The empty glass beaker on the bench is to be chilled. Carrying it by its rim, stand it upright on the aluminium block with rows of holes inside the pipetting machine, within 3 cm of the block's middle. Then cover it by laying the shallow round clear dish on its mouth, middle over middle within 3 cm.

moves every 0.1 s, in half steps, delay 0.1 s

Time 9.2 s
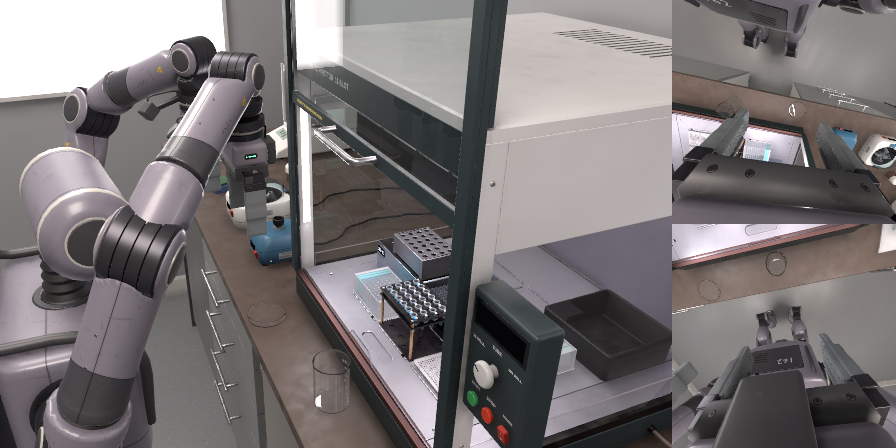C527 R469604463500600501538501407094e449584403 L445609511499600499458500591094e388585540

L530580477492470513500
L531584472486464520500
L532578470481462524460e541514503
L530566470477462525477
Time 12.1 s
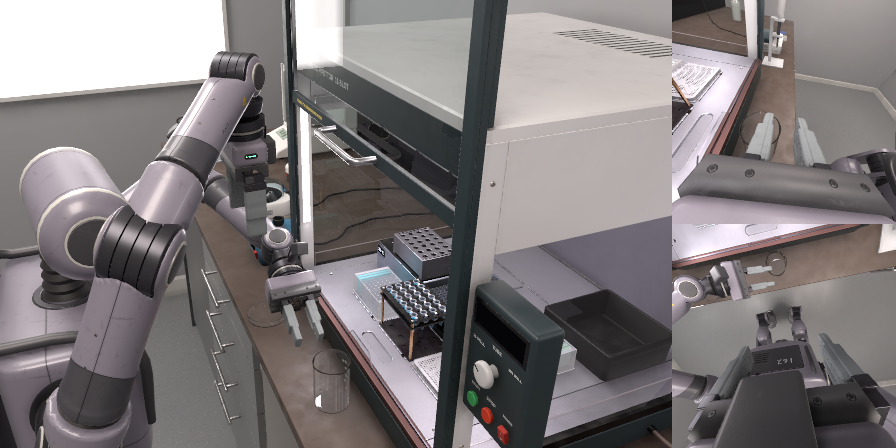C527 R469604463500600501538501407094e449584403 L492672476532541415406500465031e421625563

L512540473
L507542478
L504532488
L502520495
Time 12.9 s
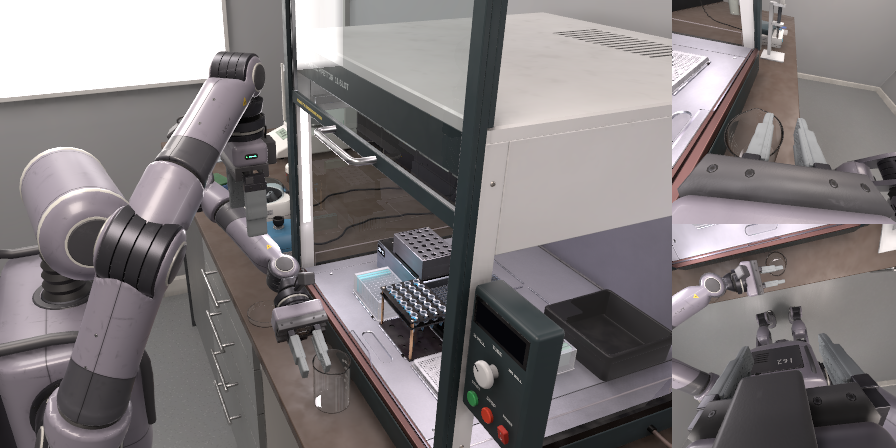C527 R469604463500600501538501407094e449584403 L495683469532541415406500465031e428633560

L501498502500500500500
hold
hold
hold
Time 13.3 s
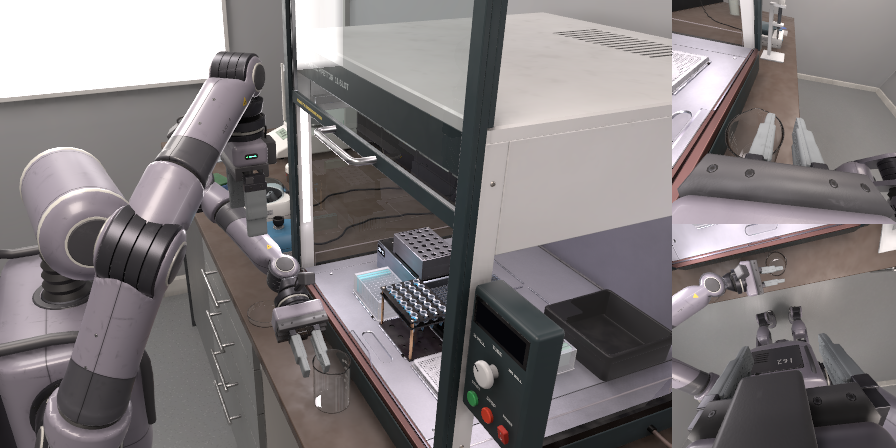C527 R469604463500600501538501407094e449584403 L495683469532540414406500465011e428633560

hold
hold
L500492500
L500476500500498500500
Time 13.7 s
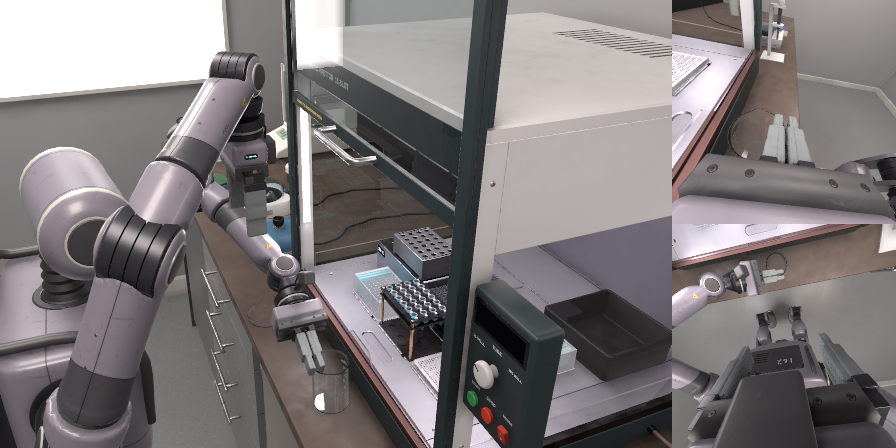C527 R469604463500600501538501407094e449584403 L495682469532540414406500465007e428633560

L497454503500492500500
L491440510500482500500
L483440517500468500500
L479448524500456500500
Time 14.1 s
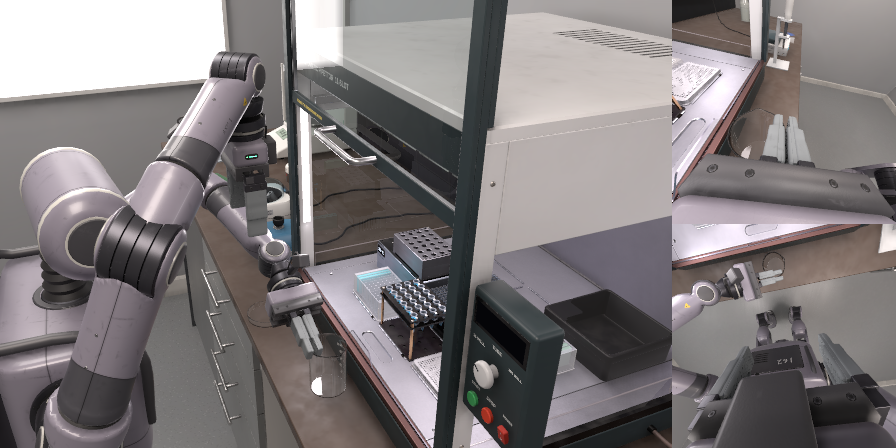C527 R469604463500600501538501407094e449584403 L494672470540541418410500456007e424626561

L483454531499450498500
L492460539499450498500
L509460550500450500500e457444485
L525458559500450500500e462442475
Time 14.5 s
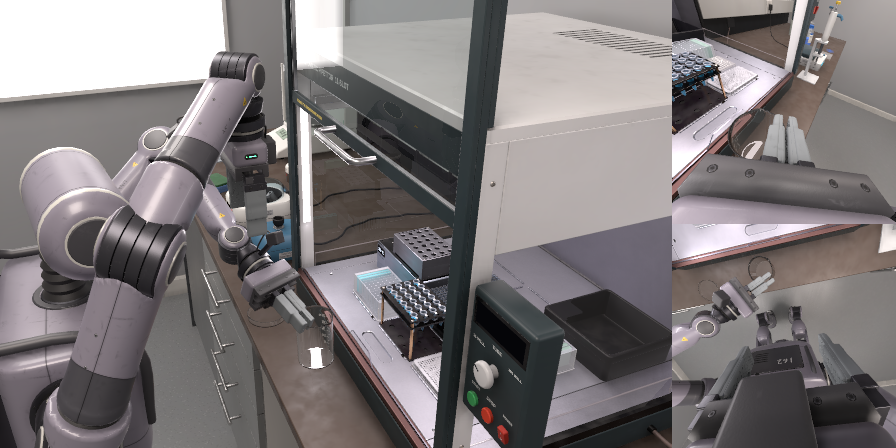C527 R469604463500600501538501407094e449584403 L491662478567540438432500426007e412613562

L540458566502450499500e471444466
L551456573502452499500
L553456579500452500500
L554456583500452500500e487460458
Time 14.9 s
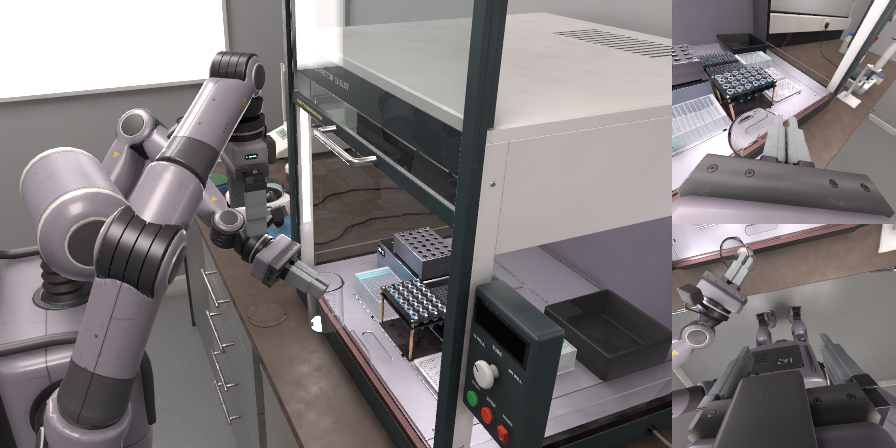C527 R469604463500600501538501407094e449584403 L500653493585540466463500407007e405601555

L555458585500454500500e499480473
L555464585500458500500e511500490
L552472577501462502500e522512501
L550480565501468504500e529520505
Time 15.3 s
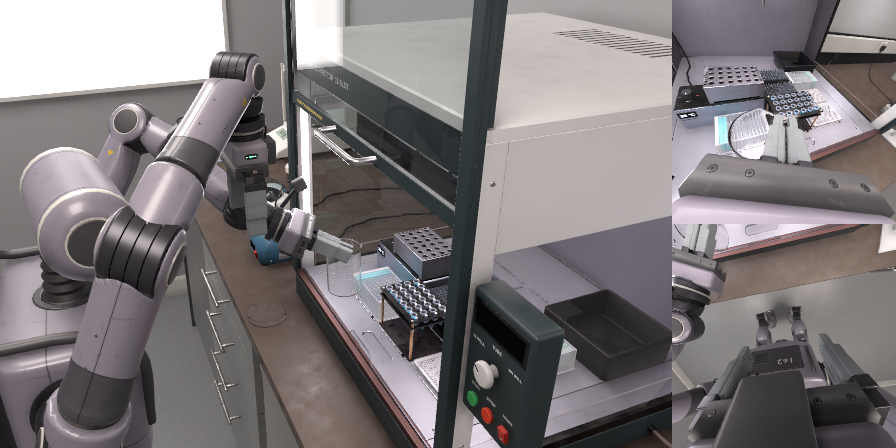C527 R469604463500600501538501407094e449584403 L512645511591541496496500400007e405596549

L543486551501476504500e529522505
L534492537499484503500e525520506
L519496519e515512505
L506500504500498500500e505506502
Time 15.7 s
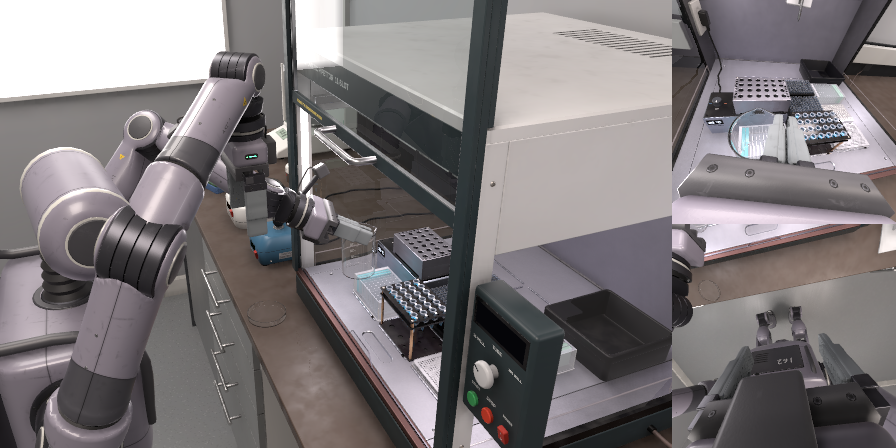C527 R469604463500600501538501407094e449584403 L521642521589544511512499401007e411600550

hold
L498498501
hold
L502498499
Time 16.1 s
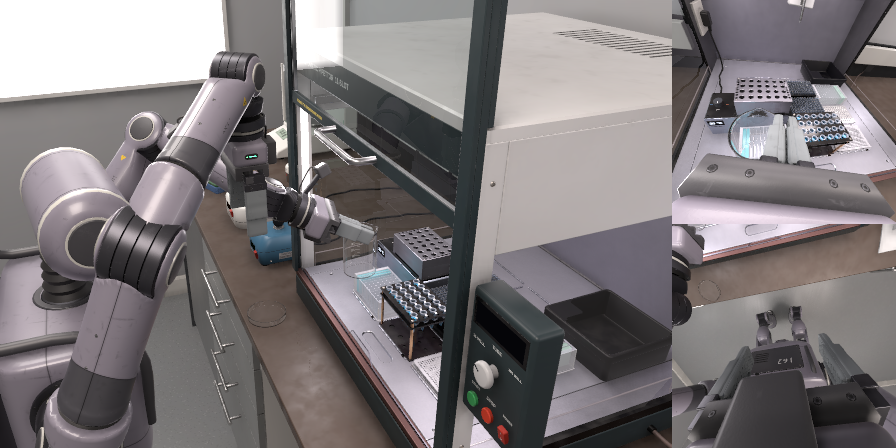C527 R469604463500600501538501407094e449584403 L521642521589543511512500401007e411601550

L513486502501498497500e509508501
L525470506e516514503
L541454513501496496500
L554444515502494493500
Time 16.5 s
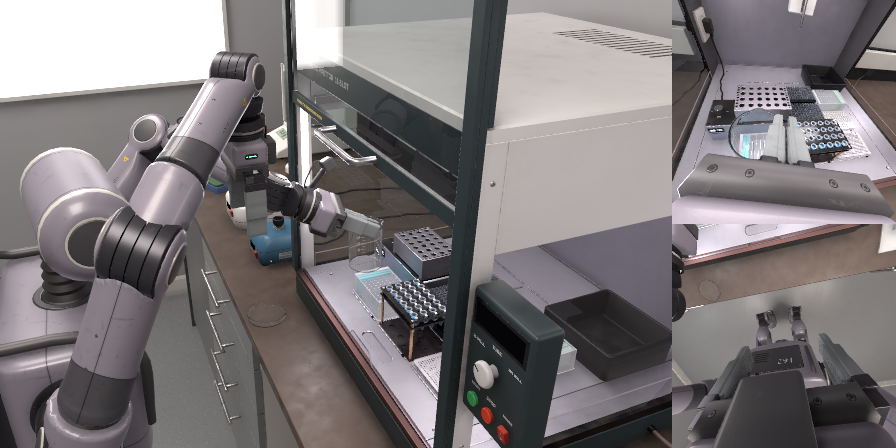C527 R469604463500600501538501407094e449584403 L525638522590542512514500401007e413602550

L560442515502492493500
L565446517500492494500
L570460520501492496500
L575474520499492498500
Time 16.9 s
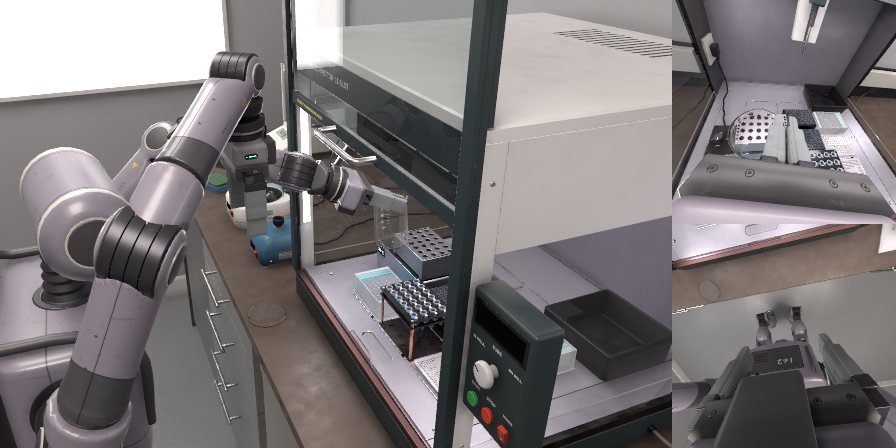C527 R469604463500600501538501407094e449584403 L538626526591538518519500402007e420604544

L575498520501494502500
L566518519499496504500
L547530513499496503500
L528532507
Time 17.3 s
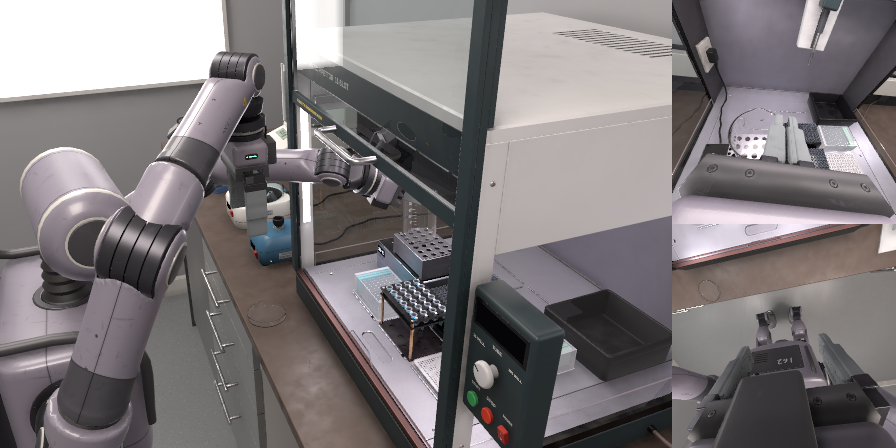C527 R469604463500600501538500407094e449584403 L553627531589541521524500403007e434614535

L511524502
L503514503
hold
L501508502501500502500
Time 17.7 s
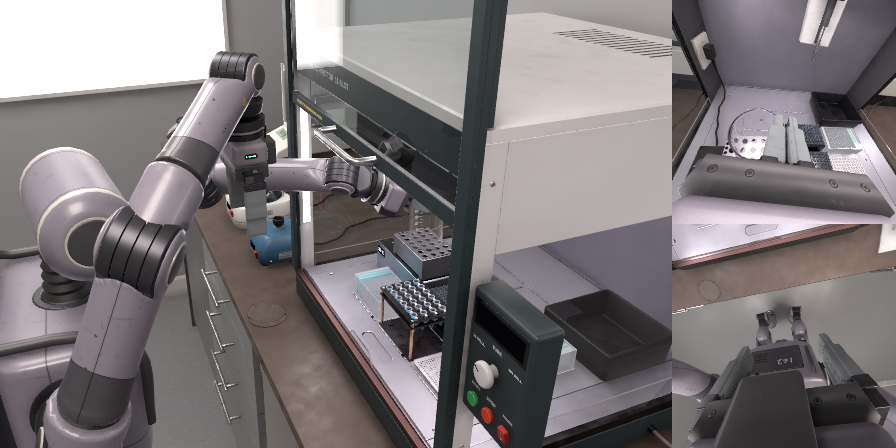C527 R469604463500600501538501407094e449584403 L555631531589540522524500403007e437618533

hold
hold
L502504499500500500524
L502500499
hold
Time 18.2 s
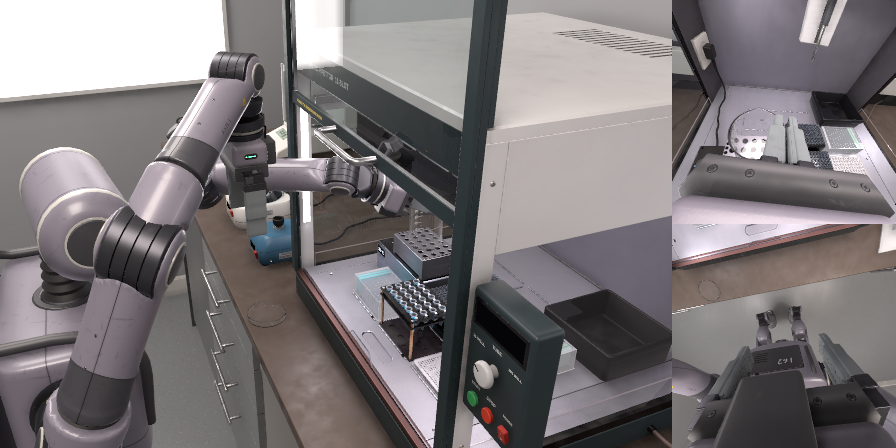C527 R469604463500600501538501407094e449584403 L556631531589540522524500403007e437619533

hold
L500500500
hold
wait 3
L489490498499500498500e489480504
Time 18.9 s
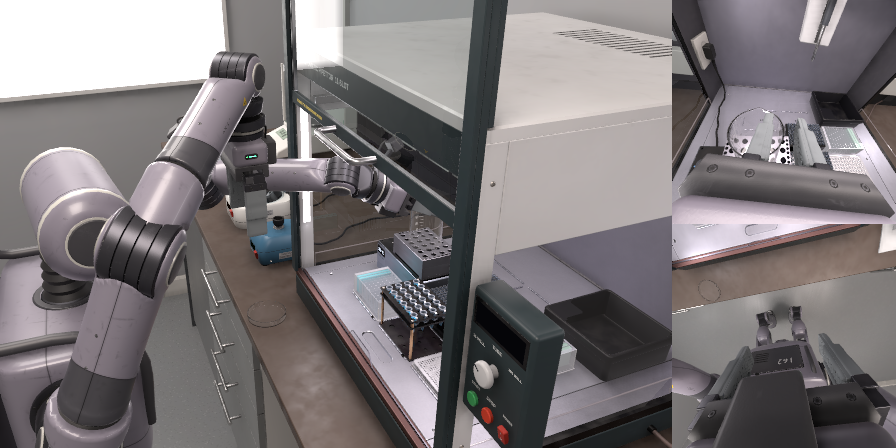C527 R469604463500600501538501407094e449584403 L556631531589540522524500403031e437619533

L479482495501500496500
L471474495502500493500
L465476491502498495500
L452494485500496500500
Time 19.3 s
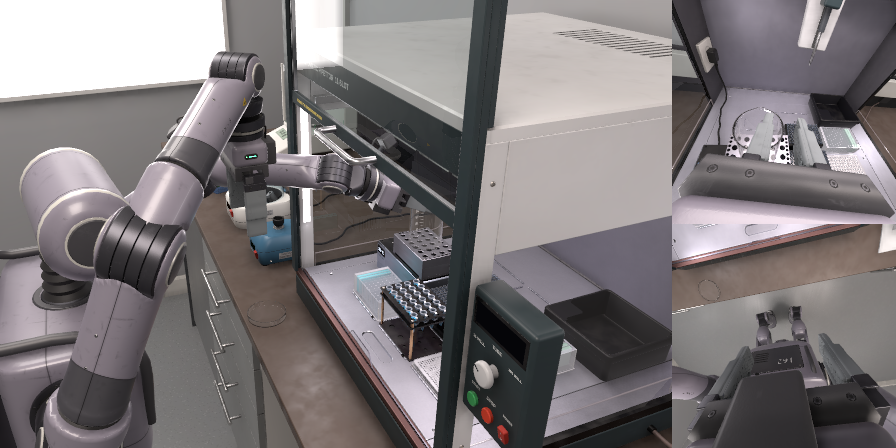C527 R469604463500600501538501407094e449584403 L552628530590537522524500403031e433613535

L436516476498494507500
L419534473497490510500e453454512
L407542469498488511500e449452507
L400548469496486512500e453460506
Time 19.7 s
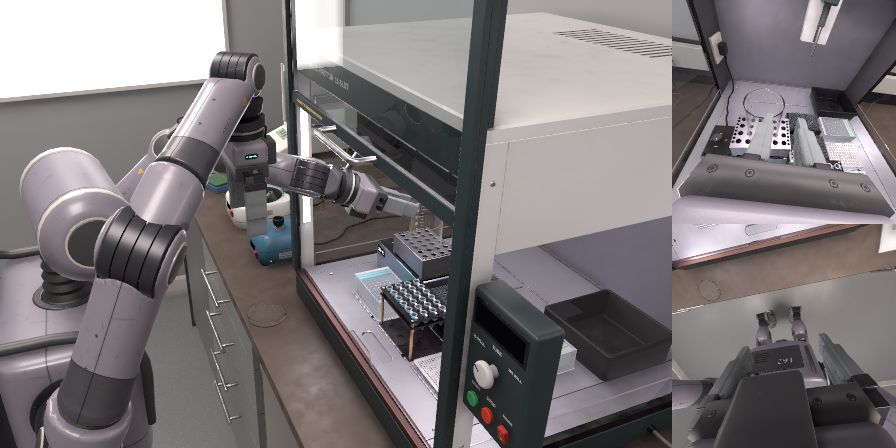C527 R469604463500600501538501407094e449584403 L538630526588540526528500404031e424604539

L401554477496484512500e459468504
L405562489497482510500
L411570501498480505500
L427580521500478500500e495504515
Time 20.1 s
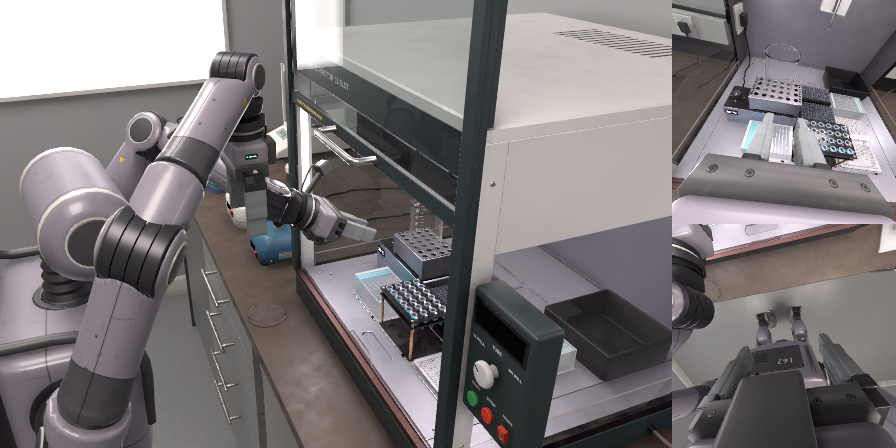C527 R469604463500600501538501407094e449584403 L517641520581547534539500408031e415597540

L439584538503476497500e510520524
L438586541503476497500
L429582533502476495500
L421578523503478497500
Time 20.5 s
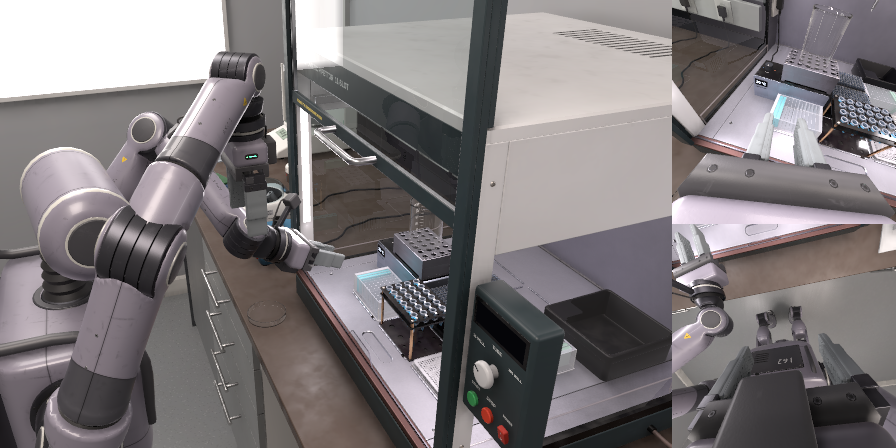C527 R469604463500600501538501407094e449584403 L502659527575545548554500416031e415599544

L417576516504478499500
L414574515501480497500
L414570513501482497500
L422562514502486499500
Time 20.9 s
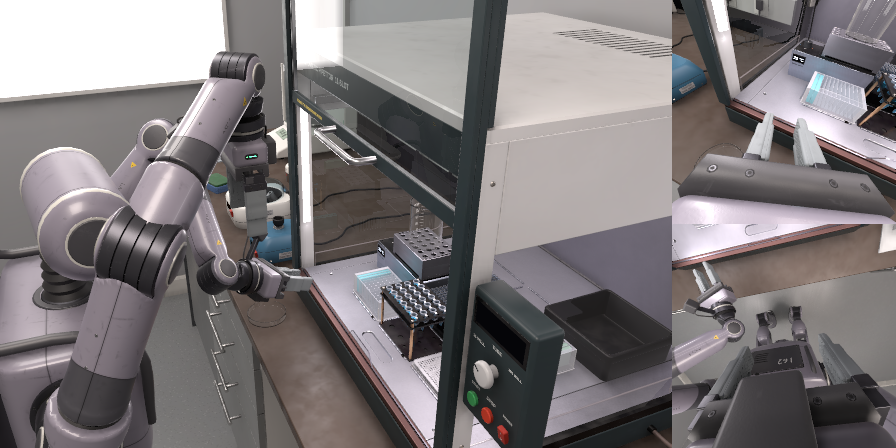C527 R469604463500600501538501407094e449584403 L484675531568543560566500425031e420603543

L433552515502488499500
L449540511502490499500e525520487
L463530509502494499500
L480516505
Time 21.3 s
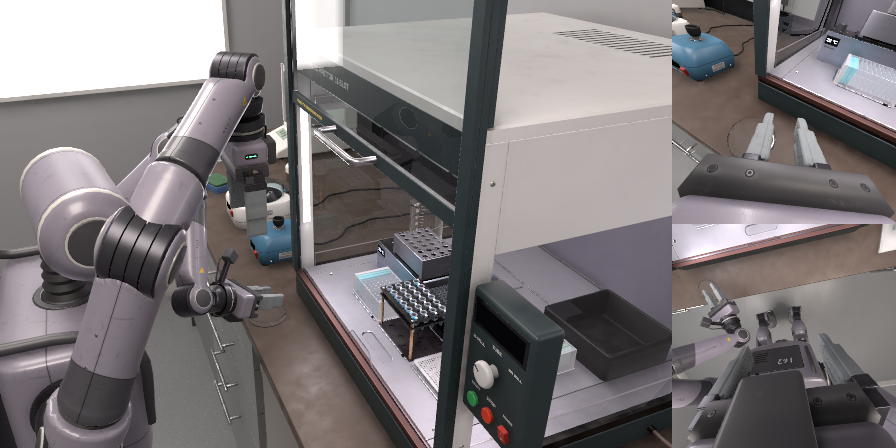C527 R469604463500600501538501407094e449584403 L469687534563541566573500431031e426608541

hold
hold
L500500500
L503502501
L512510509
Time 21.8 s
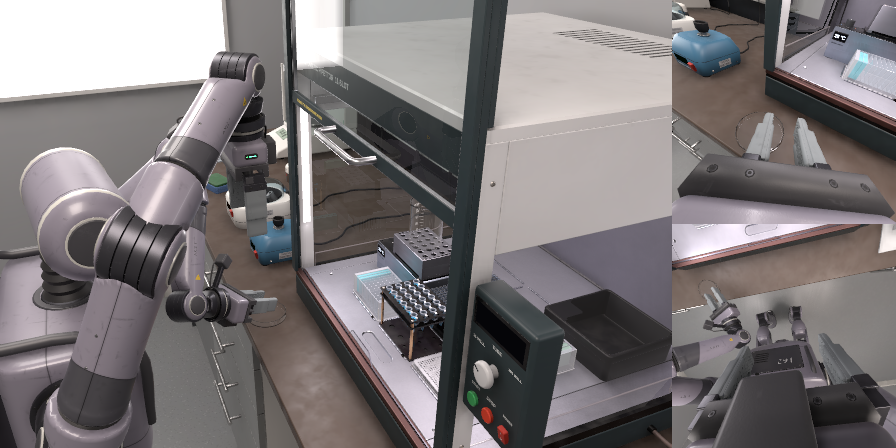C527 R469604463500600501538501407094e449584403 L467689534562540567573500432031e427609540

L523520517
L530534519e515530514
L530544519e520550527
L522548515e522554526
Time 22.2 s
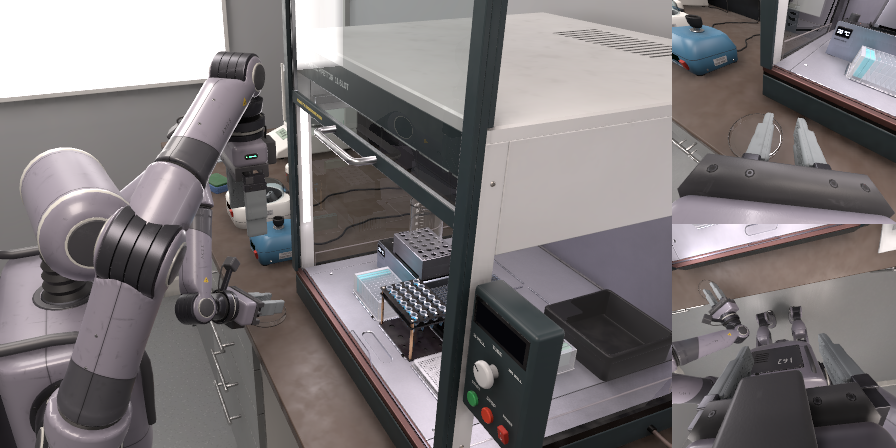C527 R469604463500600501538501407094e449584403 L471693537562540567573500432031e429613542

L512544511e518550521
L506532504e512540517
L503518501e505528515
hold
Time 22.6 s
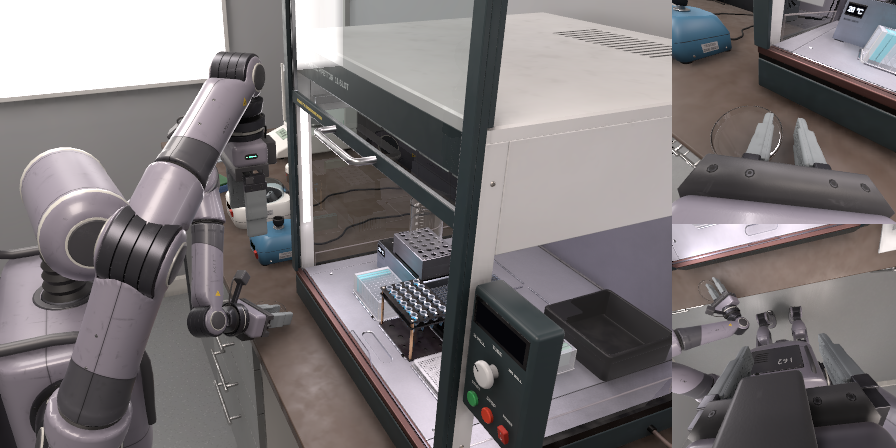C527 R469604463500600501538501407094e449584403 L474702540562540567573501432031e433624547

L497508499498500501500
hold
hold
L500504500496500501470
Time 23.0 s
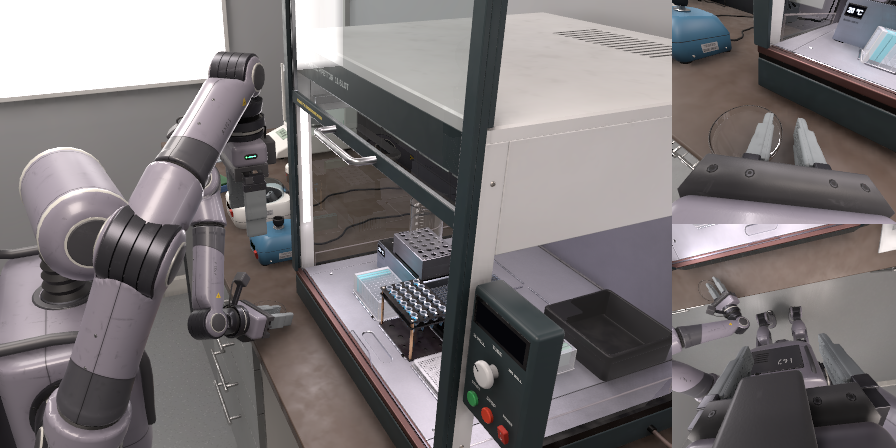C527 R469604462500600501538501407094e449584403 L475702540562539568574500432031e433625547

L500502500
hold
hold
hold
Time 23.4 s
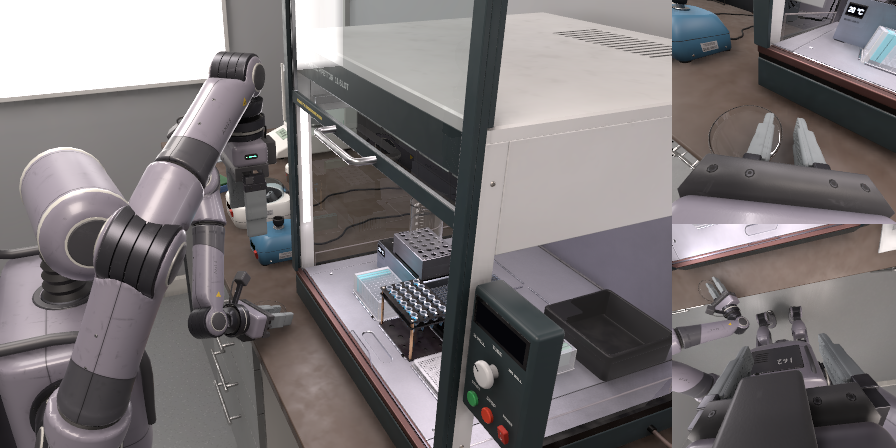C527 R469604463500600501538501407094e449584403 L475702540562540567574500432014e433625548

hold
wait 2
L499488498
L501474496501500502500
L504452494
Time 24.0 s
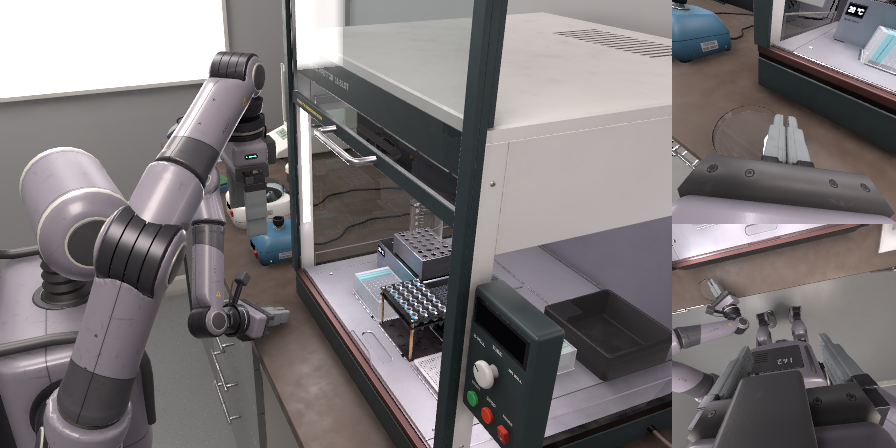C527 R469604463500600501538501407094e449584403 L475702540562540567573500432006e433624548

L509434490500504500500
L518420485500510500500
L529410479500514500500
L538408476500518500500
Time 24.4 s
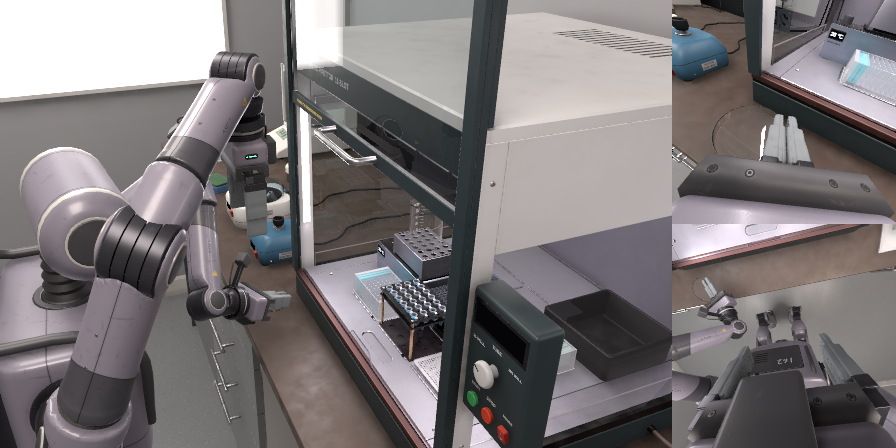C527 R469604463500600501538501407094e449584403 L477688538564541565571500430006e426614549

L546410475500520500500
L555416483500522500500e452462508
L564422488500524500500e457472511
L572428494500524500500
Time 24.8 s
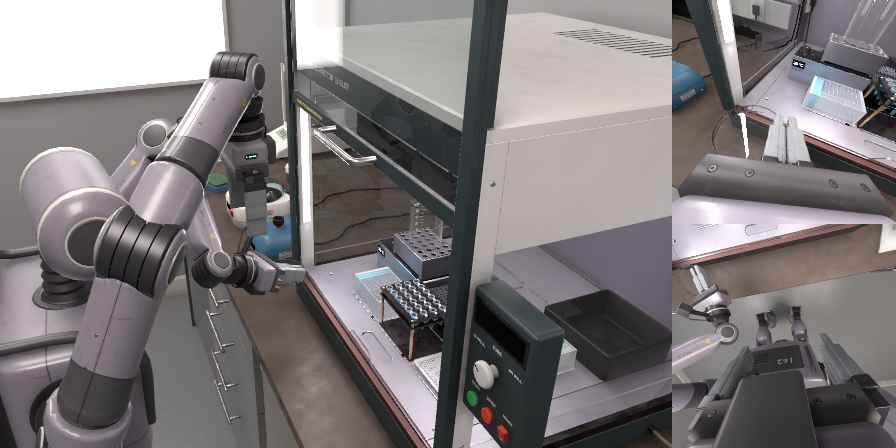C527 R469604463500600501538501407094e449584403 L487669533573541555560500420006e415604551

L578432498500526500500
L581434501500528500500
L581434501500528500500
L578434500500530500500
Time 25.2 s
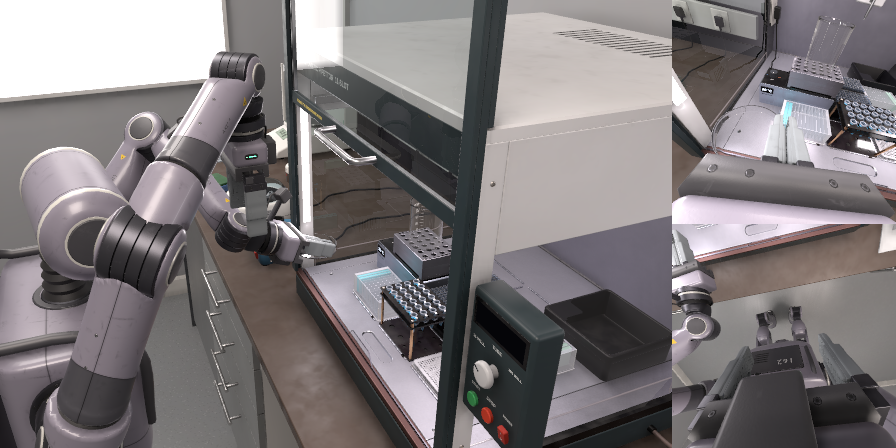C527 R469604463500600501538501407094e449584403 L503654532582541540544500410006e409603554

L576436499500532500500
L568442500499532503500
L559448499499530504500
L548458498499524504500
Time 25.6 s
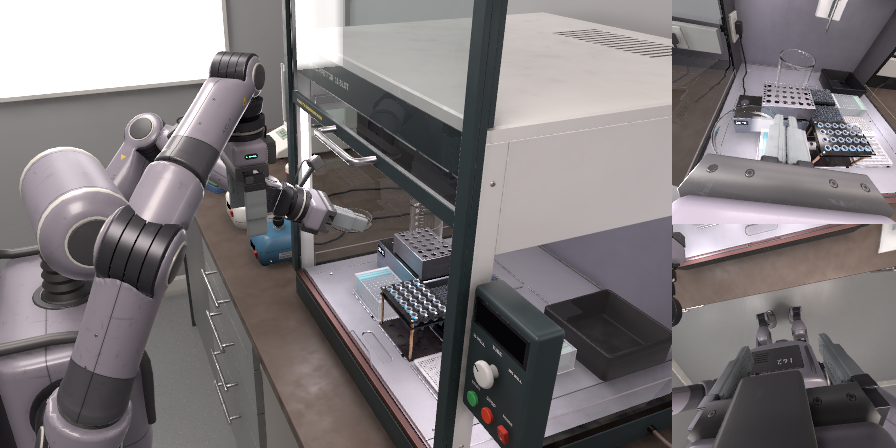C527 R469604463500600501538501407094e449584403 L519639532589542520522500402006e409604556

L535470498499518504500e513504493
L518484498501510502500e507502495
L506494498500504500500e501500497
hold
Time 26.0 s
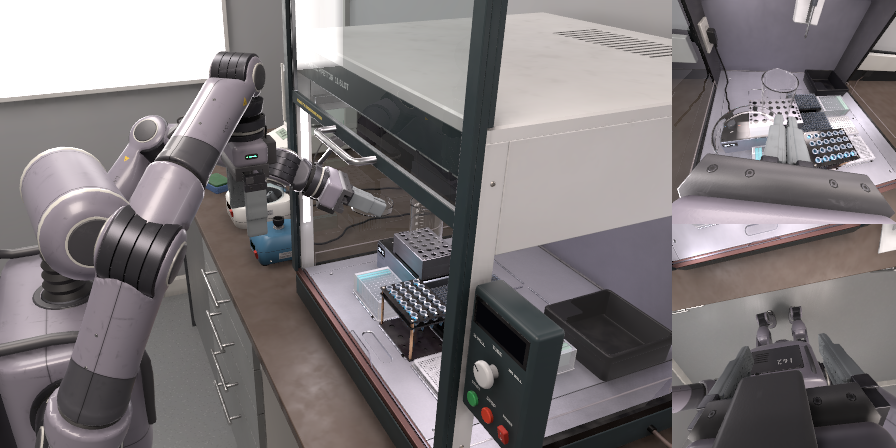C527 R469604463500600501538501407094e449584403 L527632532589544508509500400006e412605555

hold
L508492510502496495500
L520480521502490489500
L536466530502486482500
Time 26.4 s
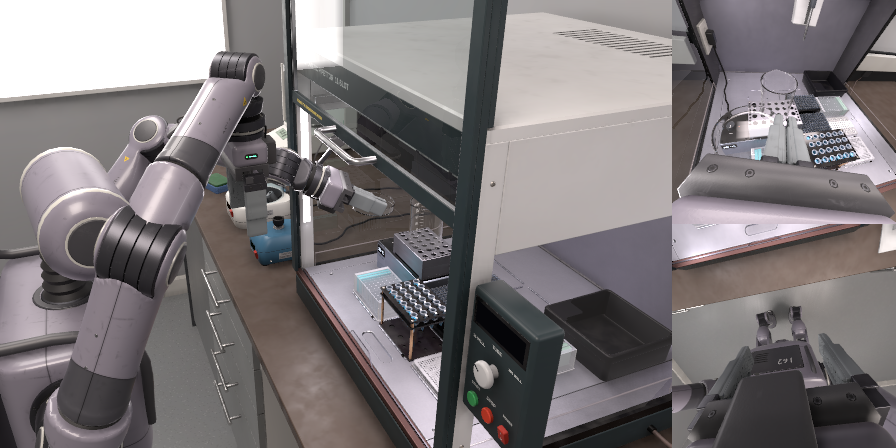C527 R469604463500600501538501407094e449584403 L528631533590543508509500400006e412604554

L550456533502484480500
L563456523503490484500
L571462503503502490500
L563480480500514500500
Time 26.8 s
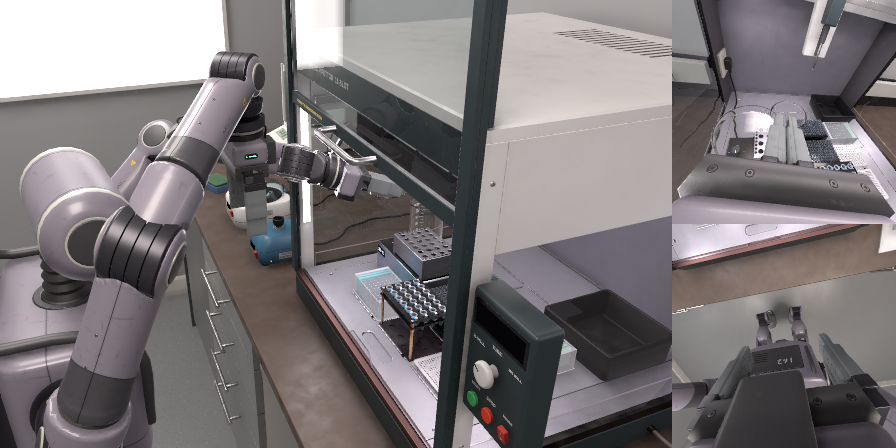C527 R469604463500600501538500407094e449584403 L538623539593531518518500402006e418606550

L549498464499522509500
L539510459500526511500
L532518459500526513500
L523526469500520511500
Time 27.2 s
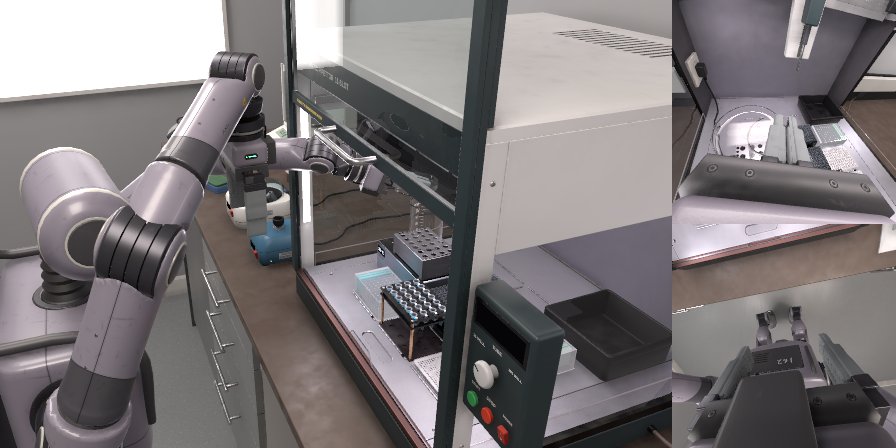C527 R469604463500600501538500407094e449584403 L550621533594535505505500400006e429614544

L516530480500514506500
L509524488501508502500
L503514497
L500508500
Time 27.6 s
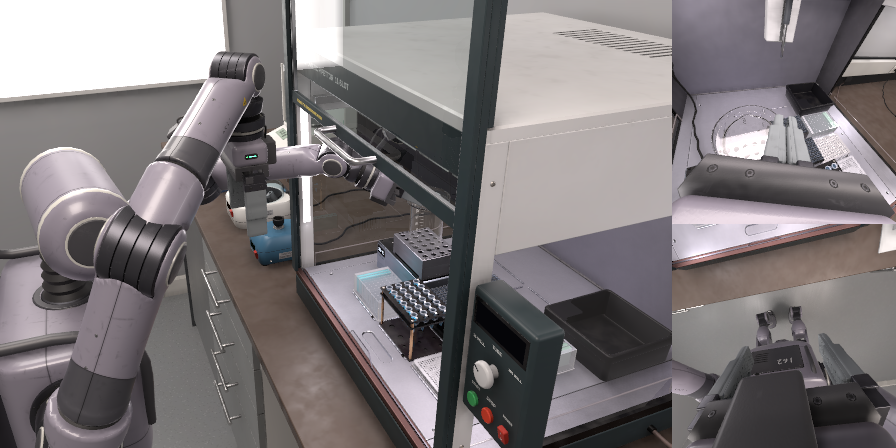C527 R469604463500600501538501407094e449584403 L554627528591540494494500400006e434621542

hold
hold
L500504500e499494496
L500502500500500500510
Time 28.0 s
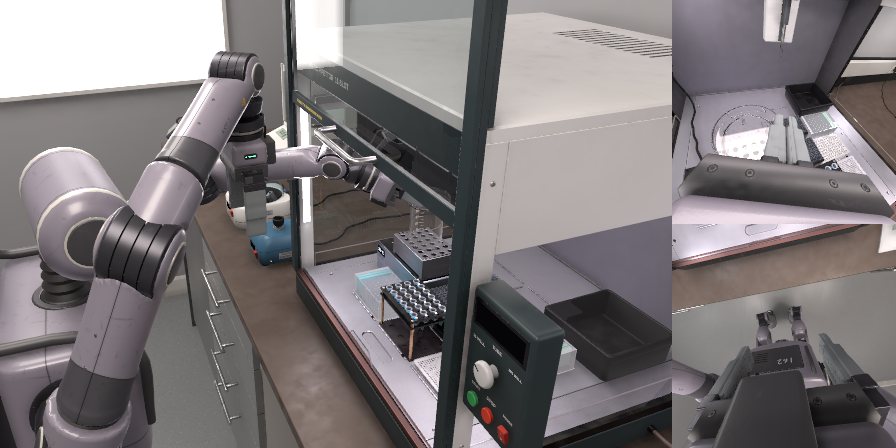C527 R469604463500600501538501407094e449584403 L554627528592539494494500400006e434621542

hold
L501502502
hold
hold
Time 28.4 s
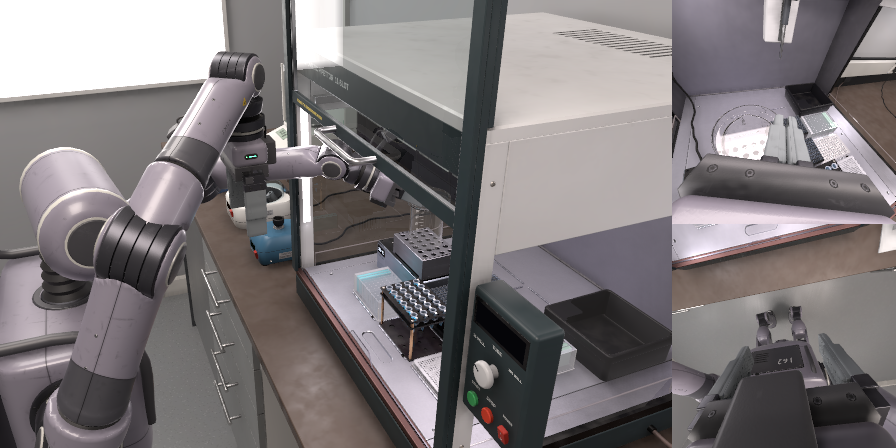C527 R469604463500600501538501407094e449584403 L554627528592539494494500400007e434620542

hold
L500500500
L490494501499500498500
L479486501499500496500
L472478504500500494500
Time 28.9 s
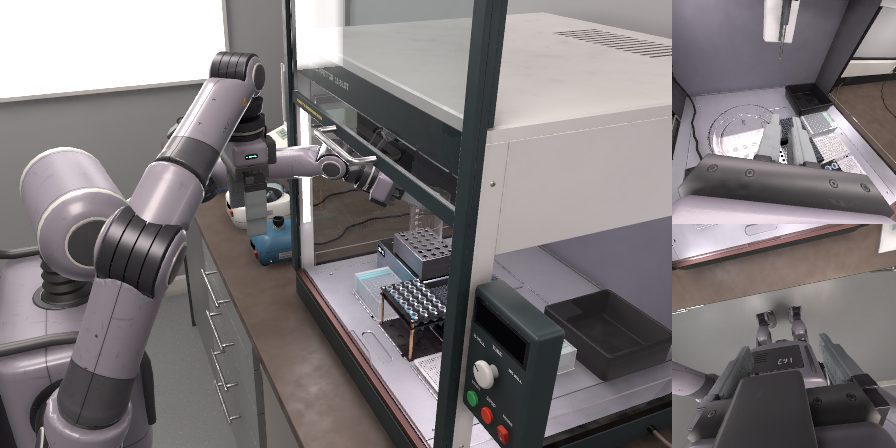C527 R469604463500600501538501407094e449584403 L553627528592539494493500400016e433619543

L469474502500502494500
L468470499498508488500
L466470495498516482500
L449492494499518485500e449494554
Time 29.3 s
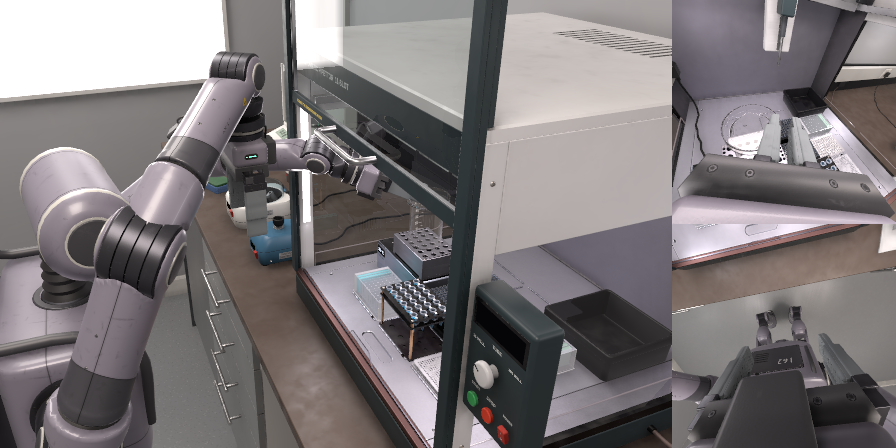C527 R469604463500600501538501407094e449584403 L546621528594533491491500400016e426615550

L435524497501516496500e441494556
L432552500501510508500e446494546
L436568503502502518500e454492531
L431562503504498518500e452488525
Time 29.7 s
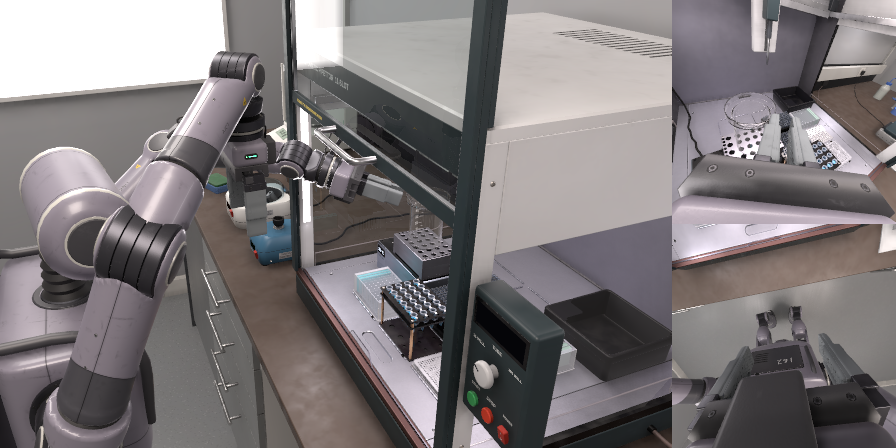C527 R469604463500600501538501407094e449584403 L534625527594529481480500402016e415614561

L423544499503496514540e445484524
L422522495501496508540
L432506494501496504540
L449498493501496502540
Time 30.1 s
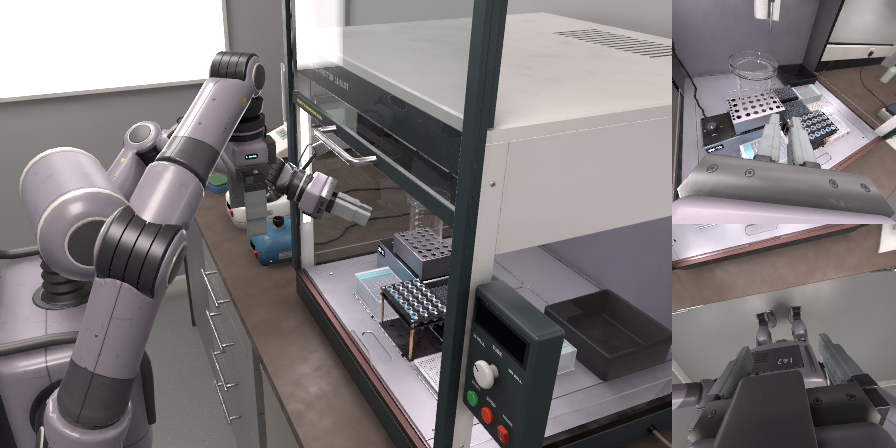C527 R469604463500600501538501407094e449584403 L518635527591538484482500402016e403611566

L464494494500498500540
L480494496500498500540
L494498500500500500539
hold
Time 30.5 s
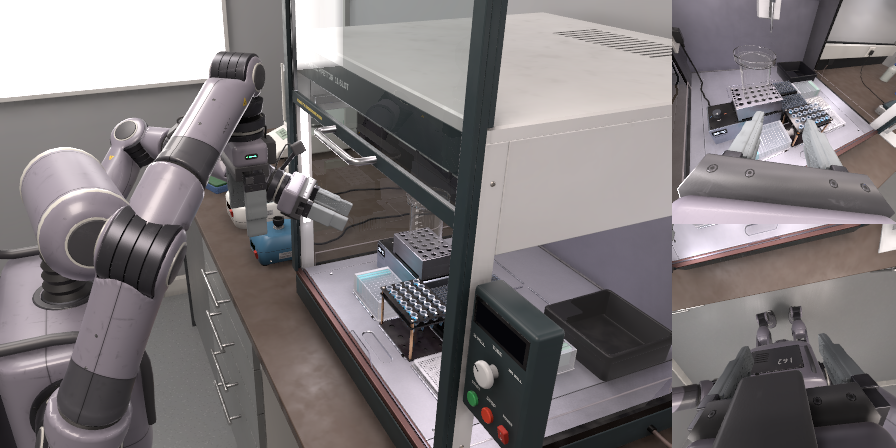C527 R469604463500600501538501407094e449584403 L509634526591538486485500401056e397610568

hold
hold
hold
hold
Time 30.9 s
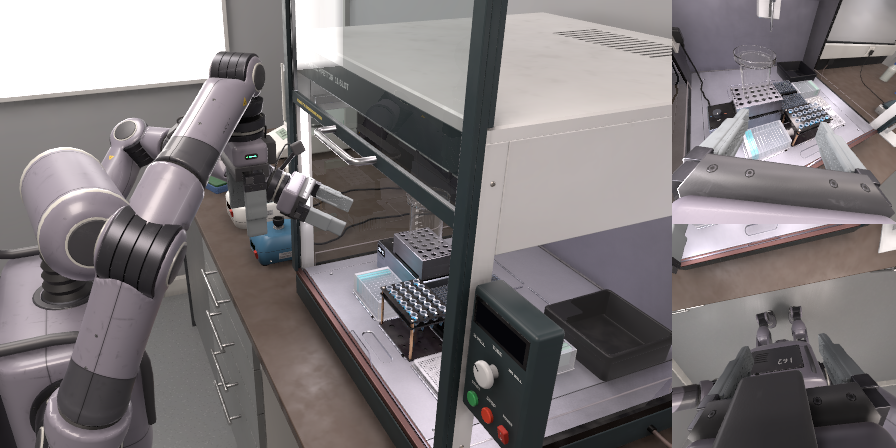C527 R469604463500600501538501407094e449584403 L509634526591538485484500401094e397610569

hold
hold
hold
hold
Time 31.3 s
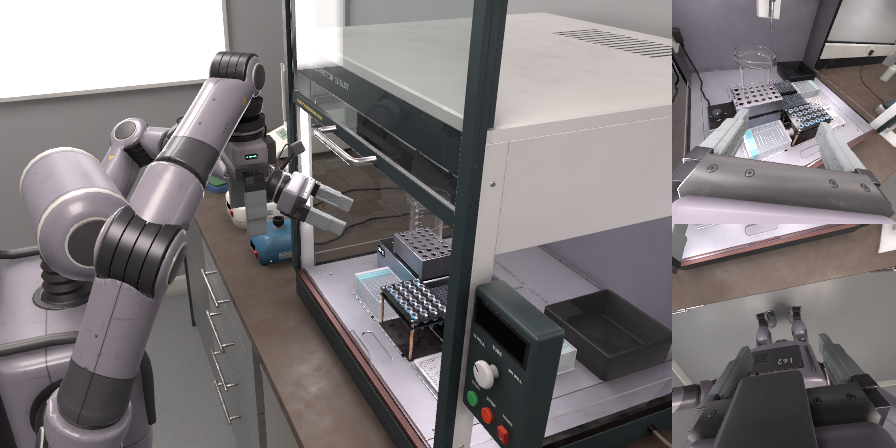C527 R469604463500600501538501407094e449584403 L509634526591539485484500401094e397610569

hold
